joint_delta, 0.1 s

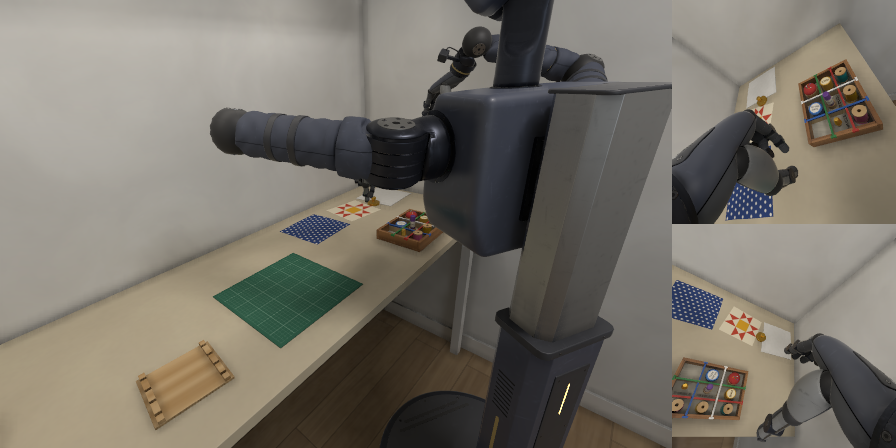R joints 112 50 -80 119 -96 88 -121, 478 -149 401, 0 0 -100, 98 19 0, 96, tips 15 -12 123, 21 106 124, 4 106 125, -13 107 122, -28 104 102. L joints 101 52 -108 128 65 -49 43, 449 106 192, 0 0 -100, -73 68 1, 10, tips 15 -29 124, 15 -65 126, 6 -44 72, -10 -40 64, -22 -39 59. Torso joints 713. Base. Camera -426 489 542, 87 -27 -42, -32 -95 -6

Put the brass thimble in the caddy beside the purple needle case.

R501500500499501501499500t500500500 L535586489515552499431499t500500500i500501500m500500501r500500501l501500499 T499 B500500500
